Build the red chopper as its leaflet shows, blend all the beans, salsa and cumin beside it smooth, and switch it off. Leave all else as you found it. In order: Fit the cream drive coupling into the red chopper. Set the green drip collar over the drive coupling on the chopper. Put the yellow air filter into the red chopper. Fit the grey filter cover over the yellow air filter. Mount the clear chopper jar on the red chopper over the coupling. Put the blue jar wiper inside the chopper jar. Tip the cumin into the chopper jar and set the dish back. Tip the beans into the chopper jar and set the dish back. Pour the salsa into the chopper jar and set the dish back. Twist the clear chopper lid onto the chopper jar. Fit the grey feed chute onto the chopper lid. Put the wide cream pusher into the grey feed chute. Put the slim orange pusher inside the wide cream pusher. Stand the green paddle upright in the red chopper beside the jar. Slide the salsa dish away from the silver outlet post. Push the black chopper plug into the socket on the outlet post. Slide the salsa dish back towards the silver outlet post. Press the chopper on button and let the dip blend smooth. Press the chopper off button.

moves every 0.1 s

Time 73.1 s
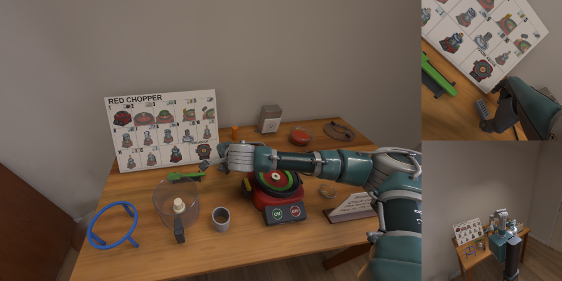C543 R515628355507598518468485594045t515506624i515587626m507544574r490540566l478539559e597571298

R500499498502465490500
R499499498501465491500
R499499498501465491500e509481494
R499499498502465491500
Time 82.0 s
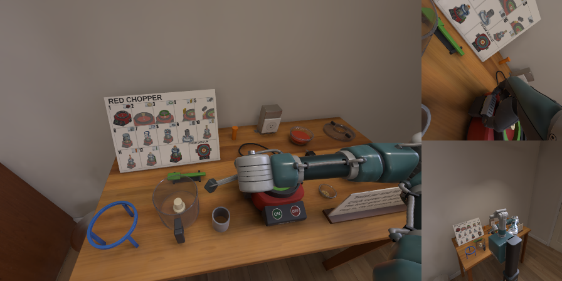C543 R532619327532595503485502599029t513515624i514574625m507545563r490543556l478541551e602558295

hold
R499501499
hold
hold
Rt501512498i502489498
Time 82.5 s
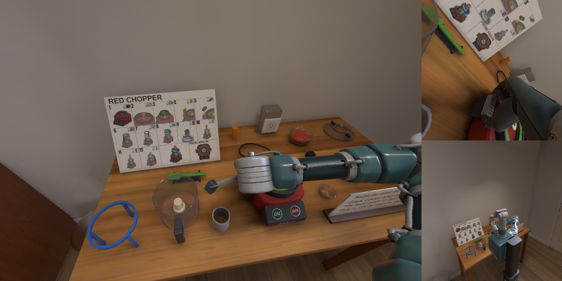C543 R532620327532595503485502599029t513515624i514574625m507545563r490543556l478541551e602558295

Rt501500500i500499500
Rt500499500i500501500
Rt500499500i499502500
Rt500498500i500502500
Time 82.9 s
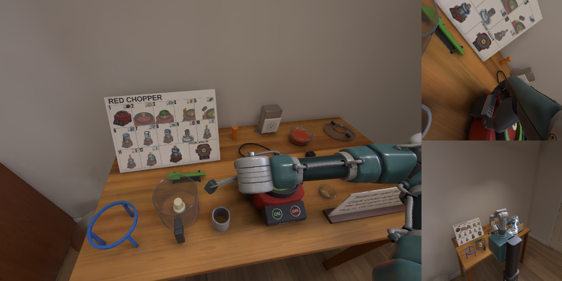C543 R532620327532595503485502599032t513513624i514576625m507545563r490543556l478541551e602558295

Rt500498500i500502500
Rt501495500i500507500m500499504r500499504l500500502
Rt502497500i501506500m500499506l500499503
Rt502499500m500500506r500498507l501498506
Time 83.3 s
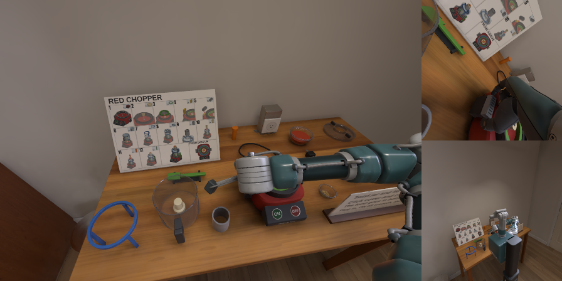C543 R532620327532595503485502599039t514509624i515582625m507544567r490542559l478541553e602558295

Rm500500506
Rm500500505r500500504l500500503
Rm500499504r500500502l500500502
Rr500500502l500500502
Rl501499502
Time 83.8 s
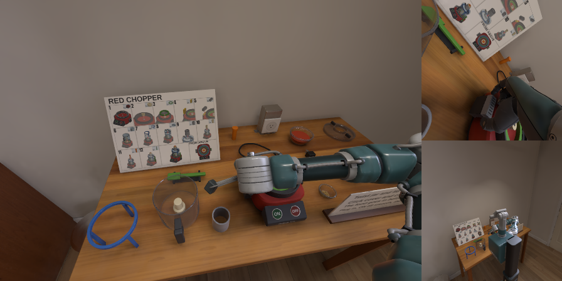C543 R532620327532595503485502599038t515510624i515583625m507543574r490541565l478539559e602558295

Rm500500501r500500502
R499499499
R499493499
R499487499
R499484499
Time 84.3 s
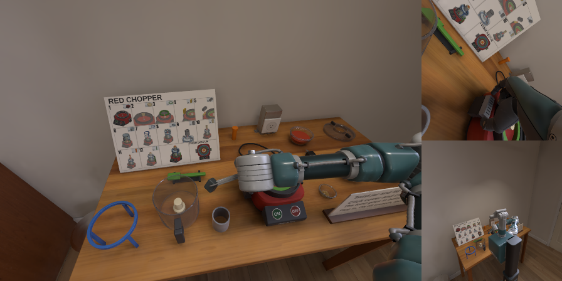C543 R532618327532595503485502599038t515510624i515583625m507543574r490541566l479539559e602557295

R499487499
R499492499
hold
hold
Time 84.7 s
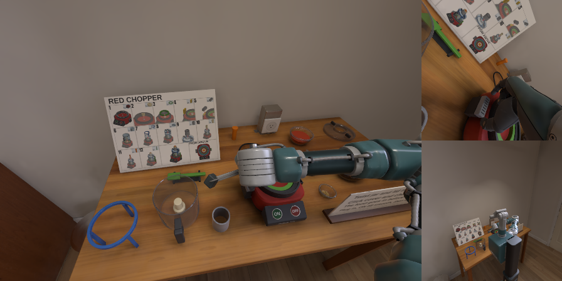C543 R532615327531595503485502599038t515510624i515583625m507543574r490541566l479539559e602556294

hold
R499500497t500506500i500494500
Rt500511500i500489500
R499499497t500512500i500488500
Rt500510500i500488500
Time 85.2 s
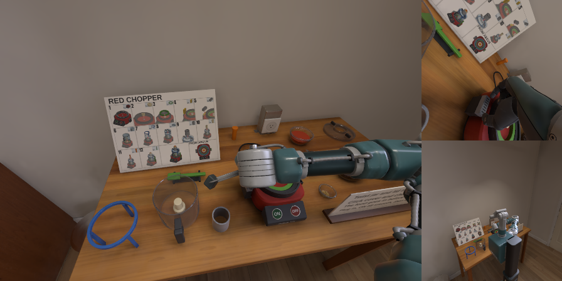C543 R532615327532595503485502599022t515520624i515572625m507543574r490541566l479539559e602556294

Rt500509500i500488500
R499500499t500509500i500493500
Rt500509500i500495500
Rt500505499i501493499r500500499
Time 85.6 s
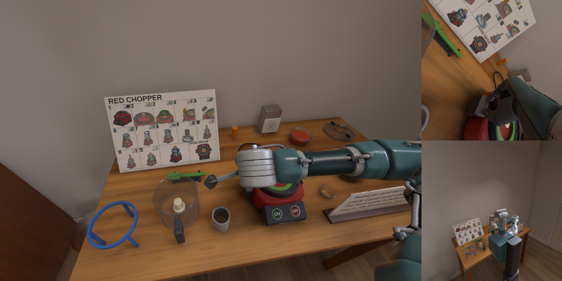C543 R532615327532595503485502599007t515531624i515563626m507543574r490541566l479539559e602556294

Rt502519493i504478492m500500497r500500497l500501498
Rt500501500i500499500m499500500r500499500l500500501
Rt501510497i501493497m500500499r500500499l500500499
Rt499493503i498510503m500500502r500500502l500500501
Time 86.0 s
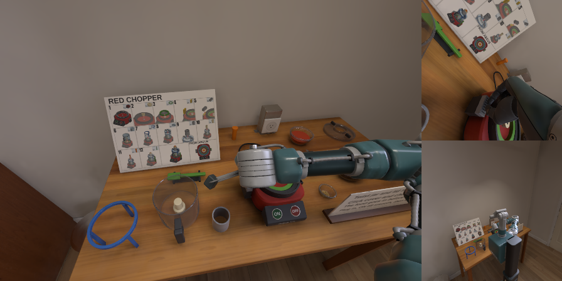C543 R532615327532595503485502599000t516539622i517553623m506543573r490540565l479539559e602556294

Rt499495502m500500501r500500501
Rt499494502
hold
R499502499
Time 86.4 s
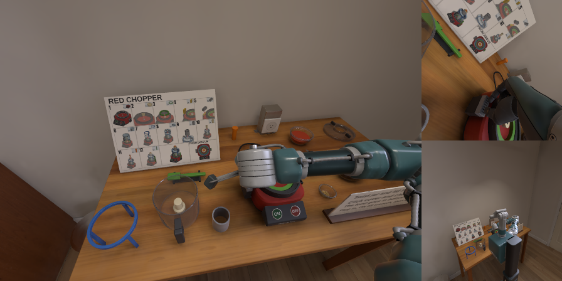C543 R532615327532595503485502599004t515533624i516560625m506544574r490540566l478539559e602556294

R499506499
R499510499
R499511499
R500515498
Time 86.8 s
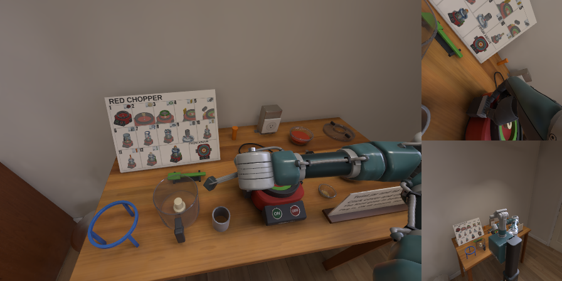C542 R532616328532595504485500599004t513532624i516559625m506544574r490540566l478539559e602557295

R501518498t502500500e501505500
R501520498i500502501
R501520499t503500500
Rt503504500i500499500
Rt503510498i501493498m500500497r500500498l501500498
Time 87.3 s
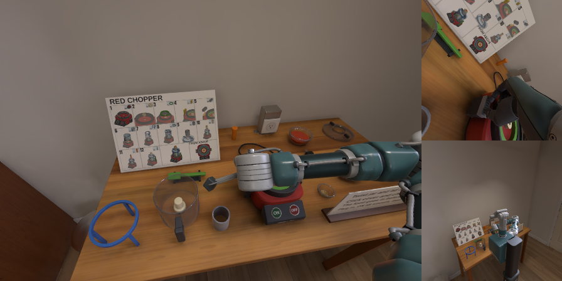C541 R531616335531595505486499599004t513532624i516559625m506544574r490540566l478539559e601556303

Rt504517495i503487495r500500497
R501519499t504519494i503485494m500500497l501500497
R501512498t504516495i502486495m500500497r500500497
R500503493i502489497m500500497r500500497l501500498
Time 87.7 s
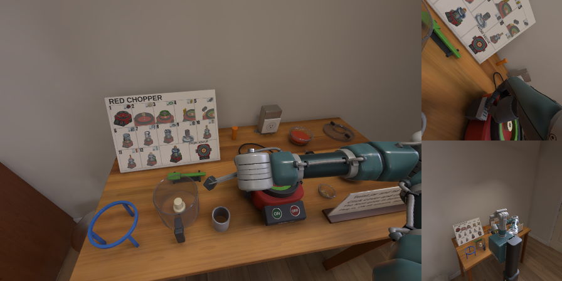C542 R532617329531595506486499599000t515544621i517554622m506544571r490540563l479539557e601557296

R500498493t502508497i502488496m500500497l500500498
R500495494t502507497i502489496m500500497r500500497l500500498
R500494497t500489503i499508503m500499504r500501504l500500504
Rt500490503m500498504
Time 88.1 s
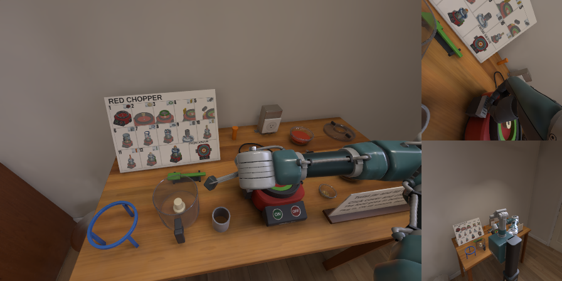C543 R532615327532595503485502599000t515542622i517554623m506544568r490540561l479539555e602556294

hold
Rm500500502r500500502
hold
R499492499
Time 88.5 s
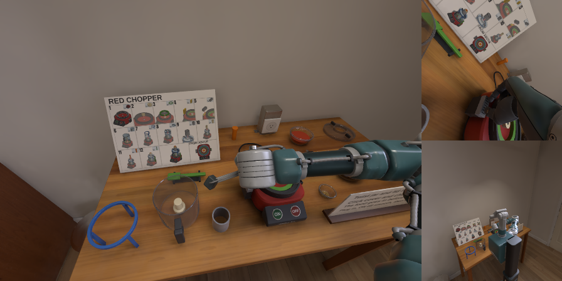C543 R532615327532595503485502599003t515533624i516561626m506543573r490540566l479539559e602556294

R499477498m500501501
R499466498
R499466498
R500476499
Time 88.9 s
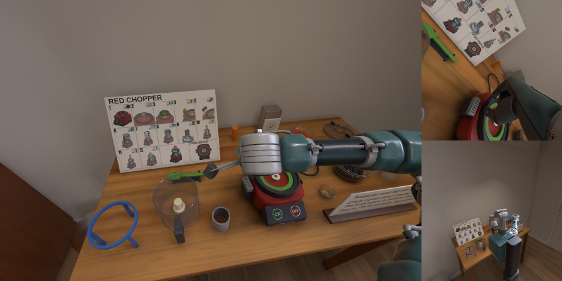C543 R532603327531595503485502599004t515533624i516561626m506543574r490540566l479539559e603552294

R499488500
hold
R499500499
hold
hold
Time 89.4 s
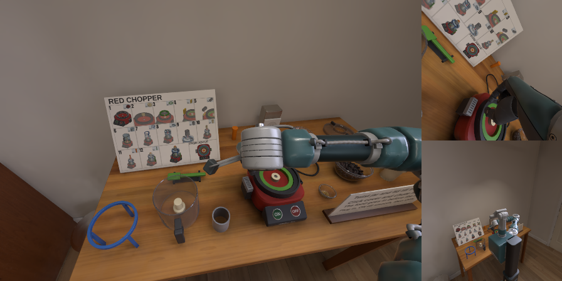C543 R532602327531595503485502599004t515533624i516561626m506543574r490540566l479539559e603551293

hold
Rt500499500i499501500m500500501
Rt500491502i500512502m499501510
Rt499475502i501526502m498508529
Rt500463500i504534500m497540547
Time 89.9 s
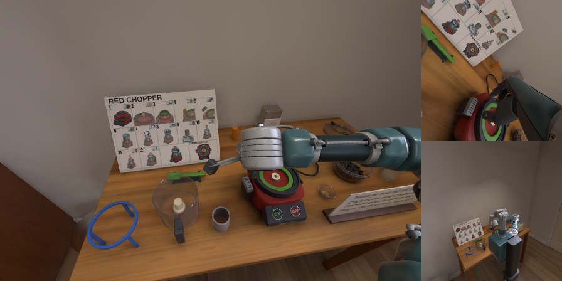C543 R532602327531595503485502599030t515518627i516579628m505546594r490540566l479539559e603551293

Rt500464497i508532497m498553541
Ri506520496m501552520
Ri504510497m503530503
Rm503514499
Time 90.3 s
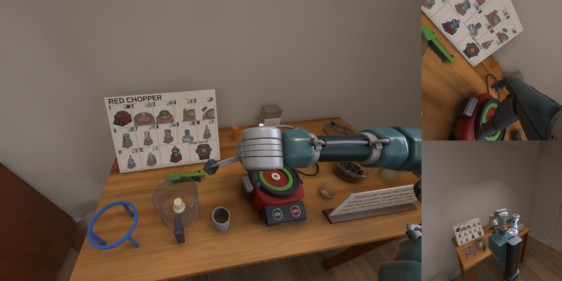C543 R532602327531595503485502599096t515489623i523602625m506603626r490540566l479539559e603551293

hold
Ri501504499 B497500500
B487500500
B473500500
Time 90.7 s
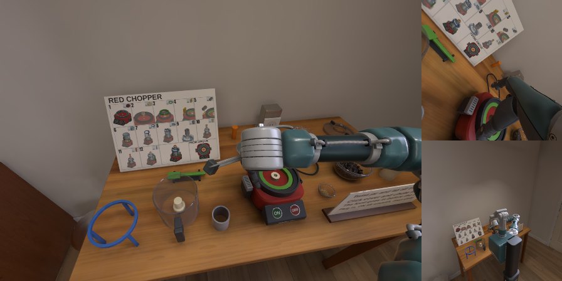C543 R532602325532595503485502599096t515488623i524604625m507607626r490540566l479539559e603551292

B457500500
B445500499
B438499499
B438499499
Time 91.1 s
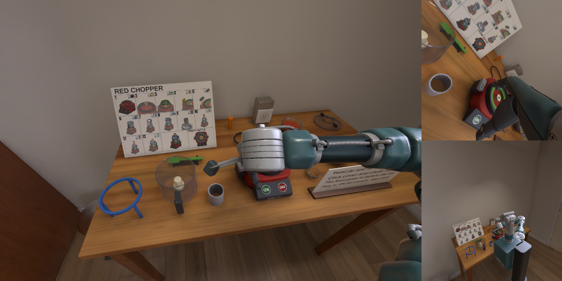C542 R533601324531595503486502599096t515488623i524605625m507607626r490540566l479539559e603551293

B442499500
B451500500
B463500500
B478500500
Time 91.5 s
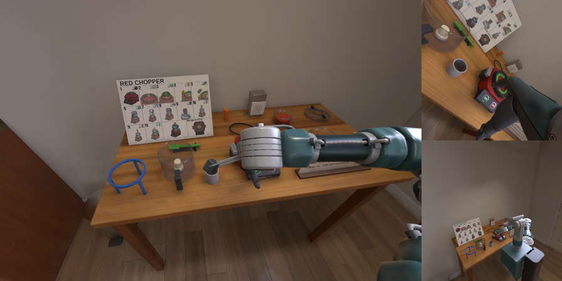C541 R531598329531595503486501599096t515488623i524605625m507607626r490540566l479539559e602548296

hold
hold
hold
hold
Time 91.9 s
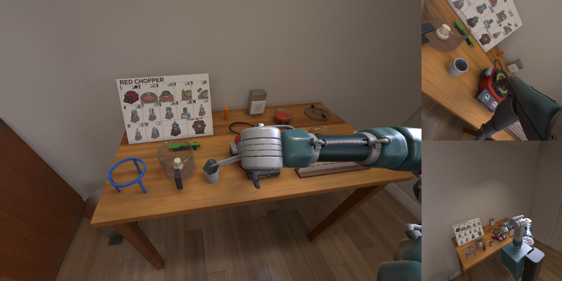C542 R531599329531595503486502599096t515488623i524605625m507607626r490540566l479539559e602547295

hold
hold
hold
hold
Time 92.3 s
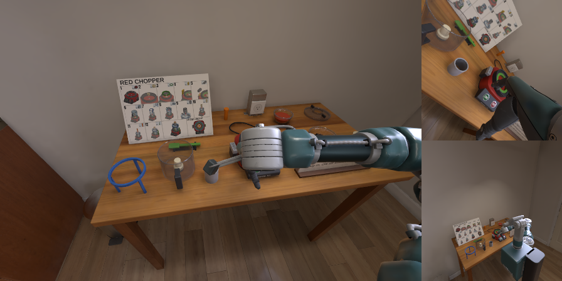C542 R532598329531595503486502599096t515488623i524605625m507607626r490540566l479539559e602547295

hold
R492500500500500501500t500504501i500495501m500495500
R483500501501499503500t500509501i500489501m500490500
R467500503502499505500t500513501i500489500m500489500
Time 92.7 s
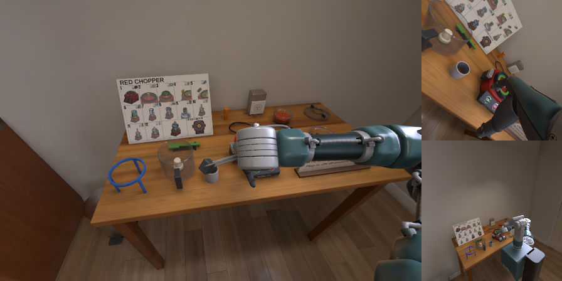C542 R527598329529596504485501599088t515494624i523596627m507600625r490540566l479539559e600548297

R455501505502499507500t500513500i500493499m500489500
R447502506502498509500t500511500i500493499m500489500e464502528
R445502506503498509500i500497500m500496499e465501526
R445502506503498510500t501524499i500487500m499487499r500500498l500500498e462504524
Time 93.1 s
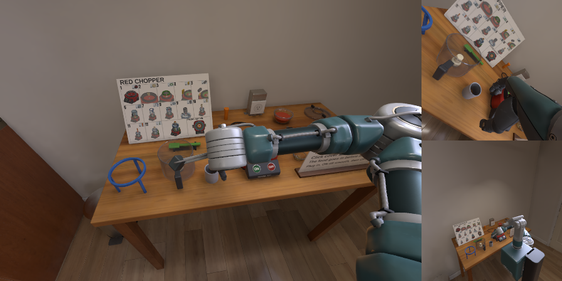C542 R506599332518598508483496598066t515507624i523589625m507589625r490540566l479539559e586548308

R445501506503498510500t500501500i500498500m500497500r500500501l500499500e462505521
R445501507503498510500r500500501l500500501
R446502506503498509500
R450501506503498509500m500502500
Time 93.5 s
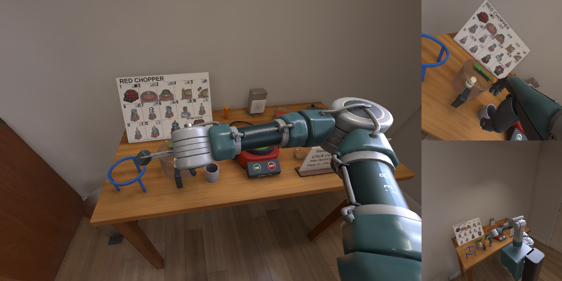C542 R484599336505599511482490598062t515509624i523586625m506586625r490540566l479539560e570549316

R456502505503498508500
R469501503502499506500
R481500501e487501504
R491500500501500502500
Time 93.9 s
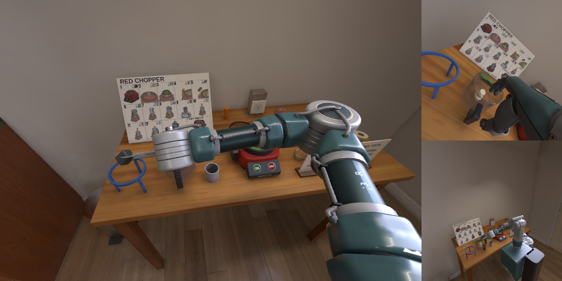C542 R473600338498599513481486597064t515508624i523586625m506586625r490540566l479539560e561552319

hold
hold
hold
hold
R499506498
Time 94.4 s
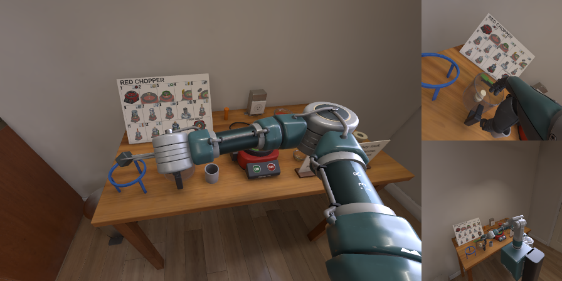C542 R473601338497599514481486597064t515508624i523586625m506586625r490540566l479539560e560553319

R499513498
R499521497
R500524498
R500525498
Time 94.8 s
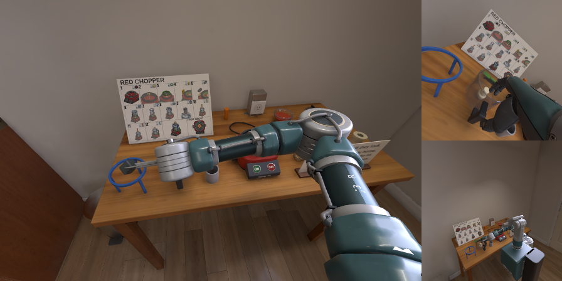C542 R473608337497599514481486597064t515508624i523586625m506586625r490540566l479539560e560558319

R500520499e500510499
R499514499e499503500
R499508499e500502500
R499504499
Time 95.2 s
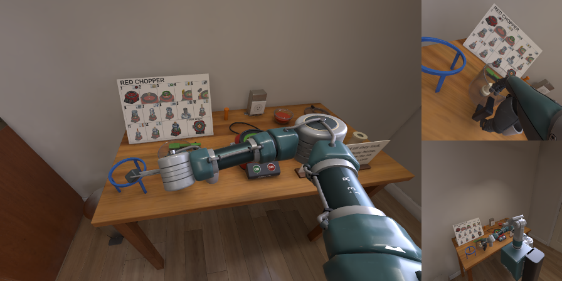C542 R473615337497599514481486597064t515508624i523586625m506586625r490540566l479539560e560561319

hold
hold
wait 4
Rt500505500i500495500m500495500
R499500499
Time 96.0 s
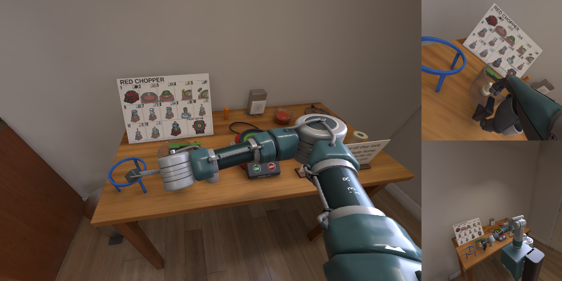C542 R473615337497599514481486597059t515510624i523584625m506584625r490540566l479539560e560560319

Rt500505500i500495500m500495500
Rt500504500i500495500m500495500
Rt500504500i500495500m500495500
Rt500504500i500495500m500495500
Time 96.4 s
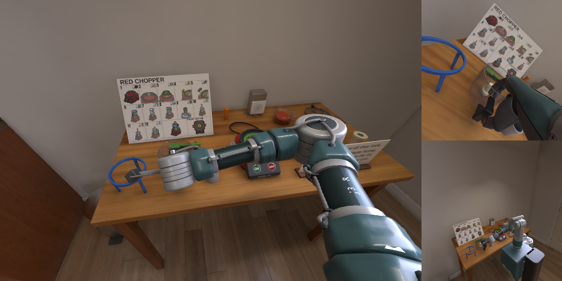C542 R473615337497599514481486597048t515515624i523578625m506578625r490540566l479539560e560561319

Rt500504500i500495500m500495500
Rt500504500i500495500m500495500
Rt500500499i500499500m500499500
Rt501520496i499491498m500491497r500500498l500500498
Rt504540487i498481495m499482493r500500497
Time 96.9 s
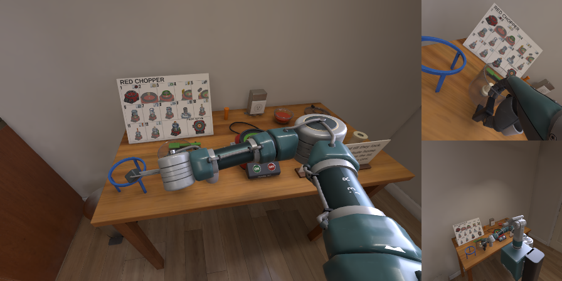C542 R473615337497599514481486597042t515518624i523575625m506575625r490540565l479539559e560560319

Rt506552478i498474492m499475490l501500497
Rt506550478i498474492r500500497
R500499499500500500500t506551476i498472491m499473489r500500497l501501497
Rr500500497
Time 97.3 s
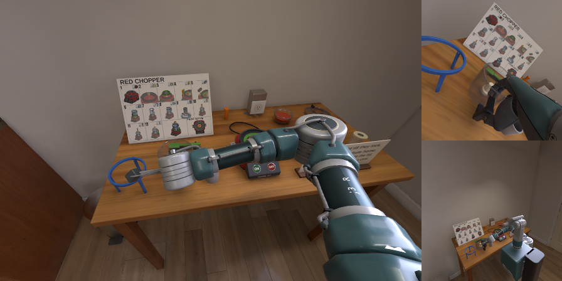C542 R473615337497599513481486597040t515520624i524574625m507575625r490540562l479540556e560560319

Rr500500497l500500498
Rr500500497l500500498
R499499499
R499494499r500501497l500501498
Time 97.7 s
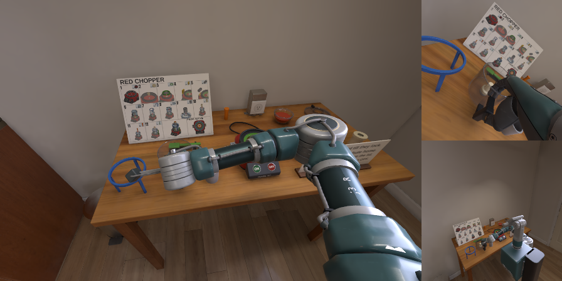C542 R473615337497599513481487597040t515520624i524574625m507575625r491540559l479540553e560560319

R499487499
R499475499
R501466499t507550476r499501499l500501499
R507458501501499500500
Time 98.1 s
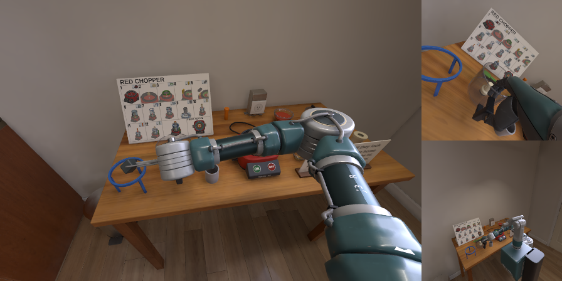C542 R473605337497599513481487597040t515520624i524574625m507575625r490542557l478541552e561557319

R516455502501498500500e521473493
R530453506501497500500r500501499l500500499
R541454508501496500500
R550460511501495500500
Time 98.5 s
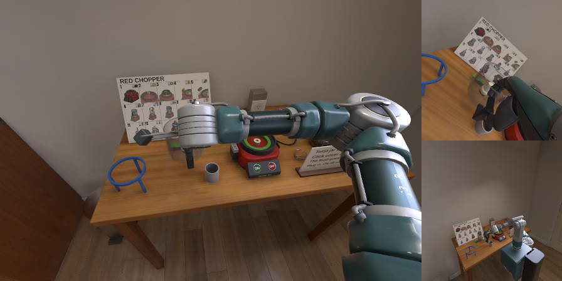C542 R484588340497599513477487597040t515520624i524574625m507575625r490542556l478542551e574546314

R554469512501494500500e558493467
R556480513501494500500e558500462
R556487513502493500500e556504457
R558495513501493500500t508550476r500501500e552509453
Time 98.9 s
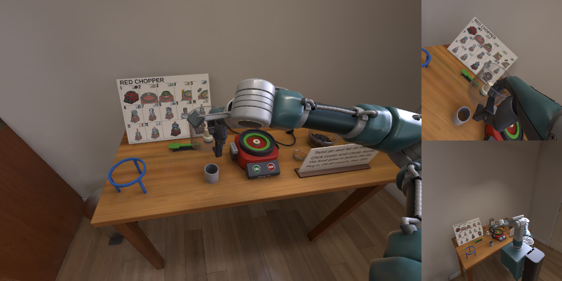C542 R506581345496599512469487594040t515520624i524574625m507575625r490543556l478542551e597546300

R561496513501493500500
R561498513501493500500
R560500513502493500500
R561503514502493500500
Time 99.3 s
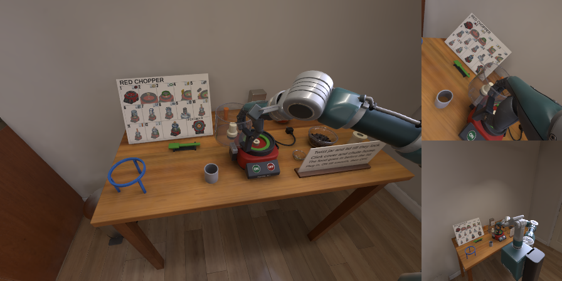C542 R534581351494599512459486590040t516519624i524574625m507574625r490543556l478542551e613551281

R563506515501494500500
R558509513501494500500
R549511510501495500500
R534508507502496500500
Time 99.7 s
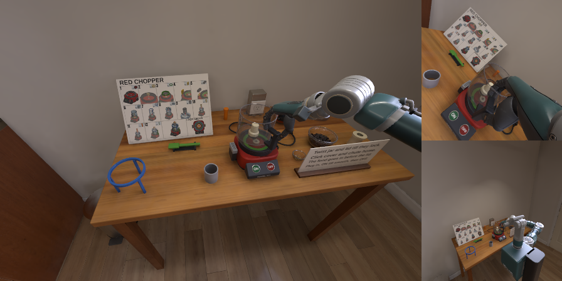C542 R556585357493599512452486587040t516519624i524574625m507574625r490543556l478542551e619554267

R521504504
R508501501501499500500
hold
hold
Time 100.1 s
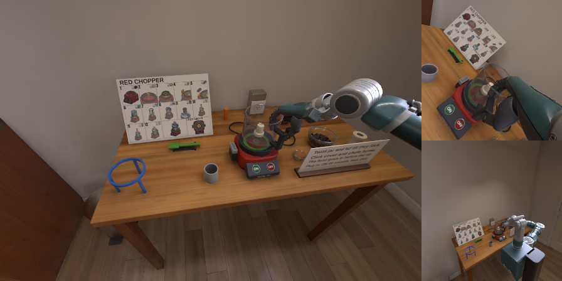C542 R560586358493599512451486586040t516519624i524574625m507574625r490543556l478542551e620554265

hold
hold
hold
hold
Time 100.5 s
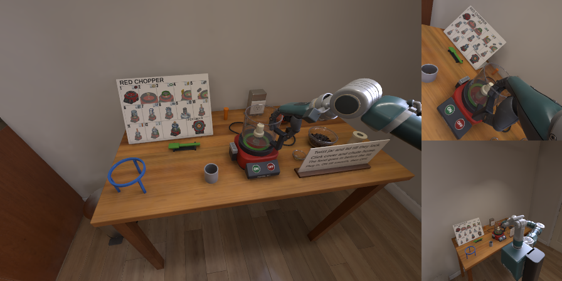C542 R560586358493599512450486586040t516519624i524574625m507574625r490543556l478542551e620554265

hold
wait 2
R498502498501499500500
R497507498500499500500
R497510498
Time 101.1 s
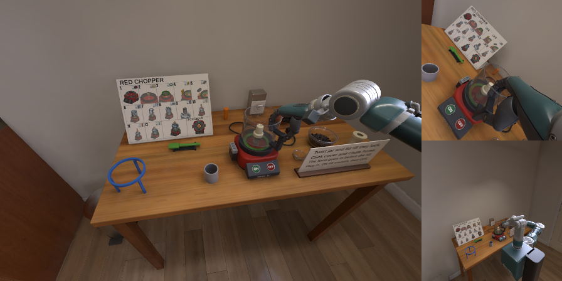C542 R559588357493599511450487585040t516519624i524574625m507574625r490543556l478542551e620554265

R498509499
hold
hold
R499498498
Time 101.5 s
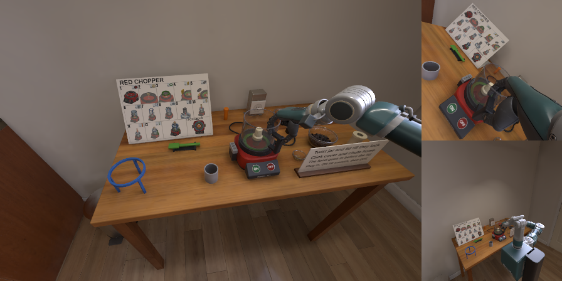C542 R559590357493599511450487585040t516519624i524574625m507574625r490543556l478542551e620555265

hold
hold
R496498497501505500500
R492498495501510500500
